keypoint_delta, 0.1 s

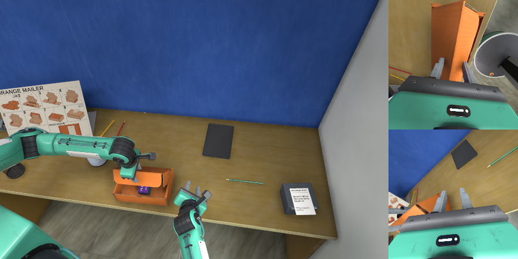R -42 935 511, 6 46 88, 84 45 -29, 33. L -271 930 572, 1 99 15, -13 15 -98, 46. Base. Camera 1094, -3 76 65, 100 4 0

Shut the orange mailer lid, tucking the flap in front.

R551480512507517493498524482 L497514485505500533502493511 B500500500
